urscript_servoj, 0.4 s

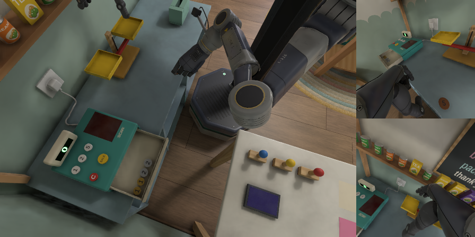R joints 16 110 -76 76 66 -105 101, 580 -70 407, 17 17 -97, 72 -69 0, 96, tips 15 -12 123, 21 106 124, 4 106 125, -13 107 122, -28 104 102. L joints 13 73 -107 119 27 -95 137, 378 -24 120, 12 -33 -94, -94 -34 0, 28, tips 16 -17 107, 16 -77 107, 6 -43 74, -10 -40 66, -22 -39 59. Torso joints 417. Camera 596 381 696, -17 -34 -93, -90 44 1
servoj([0.2769, 1.9280, -1.3195, 1.3198, 1.1553, -1.8263, 1.7690]) # right
rq_move(0) # right
set_thumb([0.015, -0.012, 0.123]) # right
set_index([0.021, 0.106, 0.124]) # right
set_middle([0.004, 0.106, 0.125]) # right
set_ring([-0.013, 0.107, 0.122]) # right
set_little([-0.028, 0.104, 0.102]) # right
servoj([0.2273, 1.2741, -1.8727, 2.0714, 0.4628, -1.6563, 2.3863]) # left
rq_move(179) # left
set_thumb([0.016, -0.017, 0.107]) # left
set_index([0.016, -0.077, 0.107]) # left
set_middle([0.006, -0.043, 0.074]) # left
set_ring([-0.010, -0.040, 0.066]) # left
set_little([-0.022, -0.039, 0.059]) # left
set_torso([0.417])

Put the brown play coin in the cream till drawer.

servoj([0.2767, 1.9288, -1.3188, 1.3190, 1.1558, -1.8264, 1.7682]) # right
servoj([-0.0009, 1.1106, -1.9354, 1.8079, 0.3122, -1.6084, 2.5378]) # left
set_little([-0.021, -0.039, 0.059]) # left
